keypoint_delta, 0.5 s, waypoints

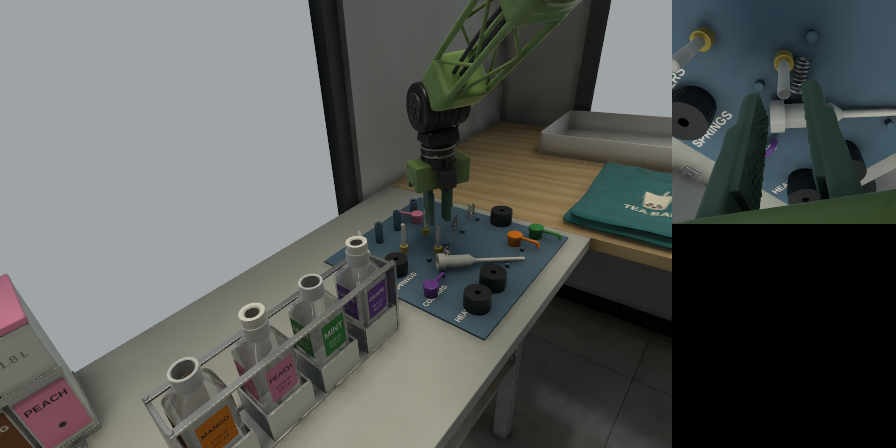R 159 422 713, 0 100 0, 97 0 26, 25. Base. Camera 500, -6 49 87, 99 13 0

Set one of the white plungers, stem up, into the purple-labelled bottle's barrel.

R500537500500500501500500501 B500500500
